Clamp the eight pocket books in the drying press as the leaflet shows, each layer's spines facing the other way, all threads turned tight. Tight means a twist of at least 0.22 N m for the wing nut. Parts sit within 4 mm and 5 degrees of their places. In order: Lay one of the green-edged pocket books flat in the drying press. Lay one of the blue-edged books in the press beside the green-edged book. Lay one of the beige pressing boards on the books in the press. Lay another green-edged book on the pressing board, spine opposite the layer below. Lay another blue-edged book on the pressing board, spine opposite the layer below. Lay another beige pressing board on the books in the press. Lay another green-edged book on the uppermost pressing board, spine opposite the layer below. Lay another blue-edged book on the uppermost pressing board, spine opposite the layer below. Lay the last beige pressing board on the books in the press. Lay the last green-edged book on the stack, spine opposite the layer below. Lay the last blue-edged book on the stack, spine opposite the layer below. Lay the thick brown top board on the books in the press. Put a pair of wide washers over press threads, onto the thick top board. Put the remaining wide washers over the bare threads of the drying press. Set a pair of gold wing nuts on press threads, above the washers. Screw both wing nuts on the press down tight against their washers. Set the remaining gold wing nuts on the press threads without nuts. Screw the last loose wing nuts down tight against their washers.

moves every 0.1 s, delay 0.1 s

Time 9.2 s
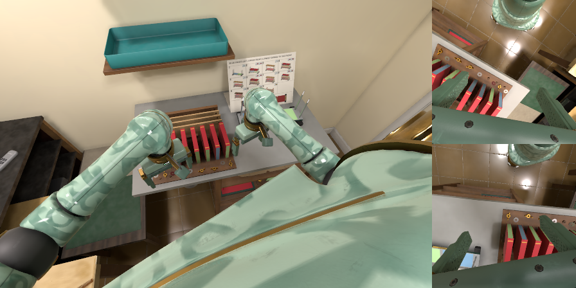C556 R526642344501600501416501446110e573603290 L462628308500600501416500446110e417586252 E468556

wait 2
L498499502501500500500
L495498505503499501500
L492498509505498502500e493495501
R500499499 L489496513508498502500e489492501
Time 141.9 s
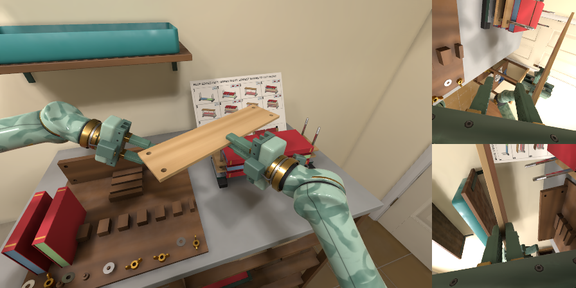C537 R508566343438500579500600500007e567608246 L455579334584554502554416509035e366543273 E518537

R534513535500514500500e493500503 L449521478496495531500
R535513533500514500500e493499503 L446517477496495531500
R537513531500513500500e493499504 L444512475496495531500
R538512530500513501500 L442507473496496531500
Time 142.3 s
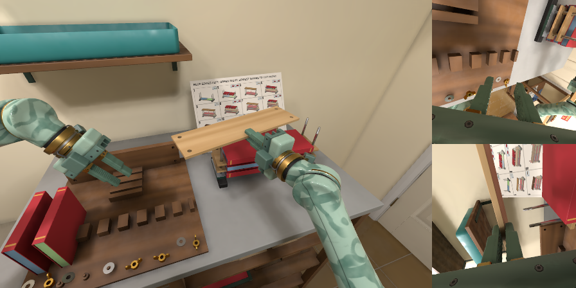C537 R520571356453501588500600500007e565607248 L436587326557582504580443518035e363545264 E518537

R538512528501514500500 L443502473496496530500
R537512526501513500500 L444497473496496529500
R532510521500511500500 L452494475496496525500
R523507514500508500500 L467494482497497518500
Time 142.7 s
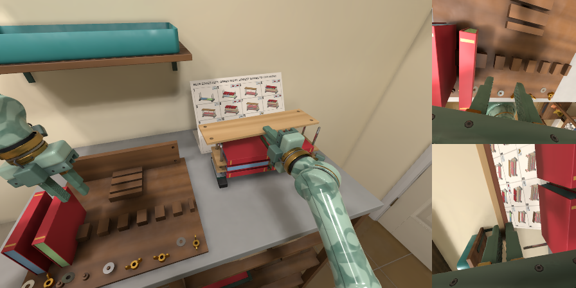C537 R538578370473500596500600500007e562606251 L409588313513599502595487527035e361544253 E518537

R513503508 L481496490498499511500
R505500503501502500500
hold
L500499499
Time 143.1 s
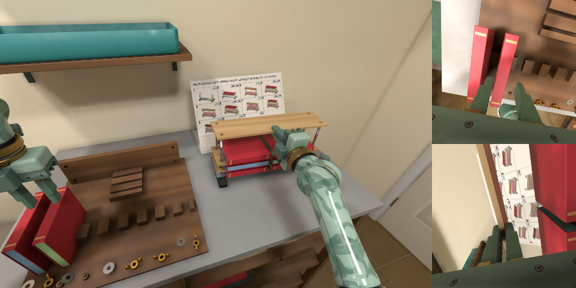C537 R543579373479500598500600500007e561605252 L402587310500600500596500529035e360543251 E518537

hold
hold
R501500499 L500506499
R501501499 L499514499e499506497
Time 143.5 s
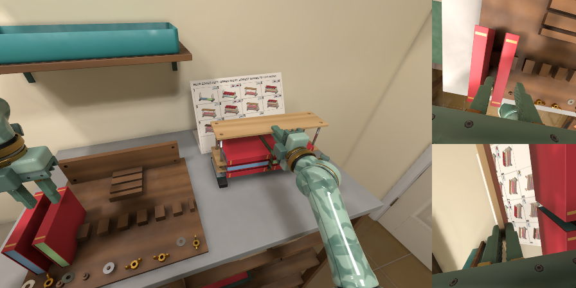C537 R543579373479500598500600500007e562605252 L402587310500600500596500529035e360543251 E518537

R500502498 L499522499
R500503498 L499527499501501500500
L499528499
L499524499
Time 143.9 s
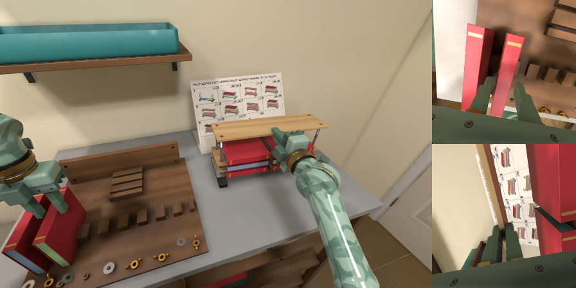C537 R543581372479500598500600500007e562606251 L401597310500600500596500528035e360545250 E518537

L500517499500500500500
L500510499
L500504499
hold
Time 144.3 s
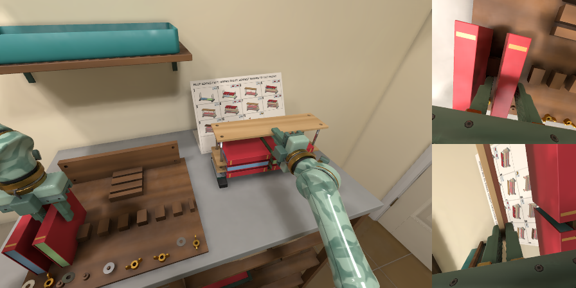C537 R543581372479500598500600500007e562606251 L401604310500600500596500528035e360545250 E518537

hold
hold
L500499500500500500465
R500500499501500499500
R499502499
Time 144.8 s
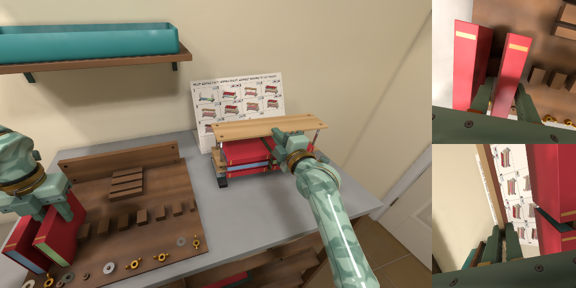C537 R543581372479500598500600500007e562606251 L401604310500600500596500528022e360545250 E518537

R500504499
R500504500
R500504500
R500505499
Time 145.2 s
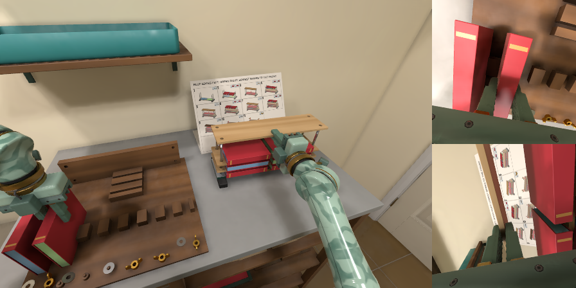C537 R543583372479500598501600500007e563606250 L401604310500600500596500529022e360545250 E518537

R500505499
R500504499
hold
hold
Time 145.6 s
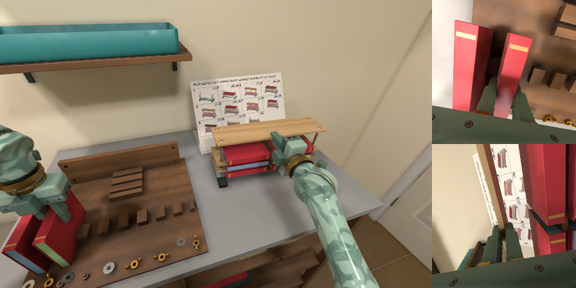C537 R543585372479500598501600500007e563606250 L401604310500600500596500529022e360545250 E518537

hold
R500502500499500500500 L500491500
R500506500498500500500 L500479500
R500512500496500499500 L501461500
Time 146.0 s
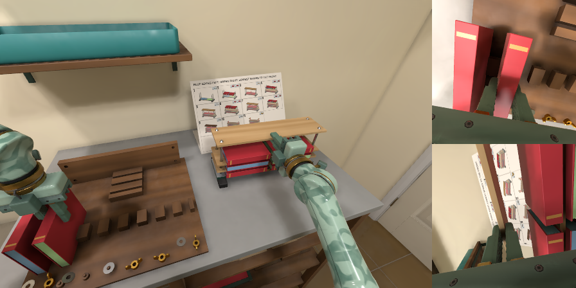C537 R543586372479501598501600499007e563606250 L401603310500600500596500529022e360545250 E518537

R500516499495500499500e496501499 L501446499e500497505
R500514499496500499500e496501499 L501439500e501496510
R500509500497500499500 L501442500
R500504500 L501456500
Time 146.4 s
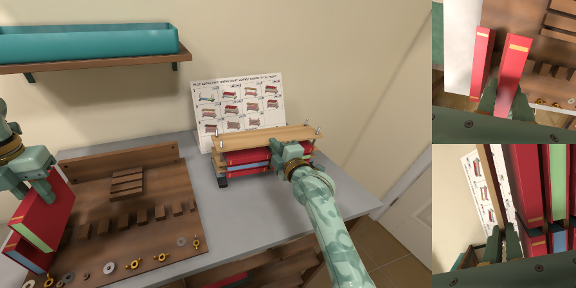C537 R543592372479507597503600493007e562607249 L401582310500600500596500528022e361544252 E518537

L501471500
L500486500
hold
hold
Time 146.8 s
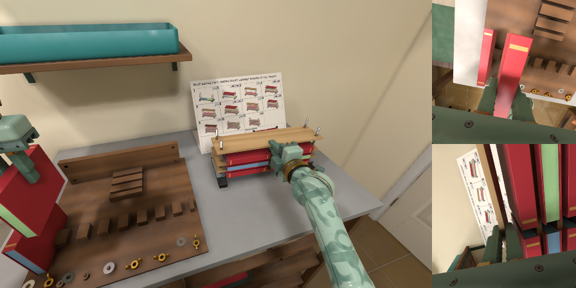C537 R543593373479509597503600491007e562607249 L402569310500600500596500528022e361541256 E518537

hold
hold
R500499500501500501510
R500499500501500501506
R500499499500500500500
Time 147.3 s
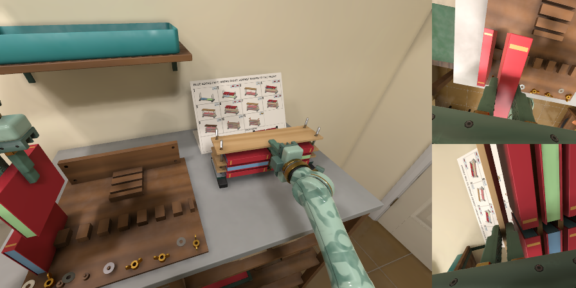C537 R543593373479509597503600492018e562607249 L402569310500600500596500529022e361541256 E518537

R500498499
R500498498 L500498499
R501498495
R502497489
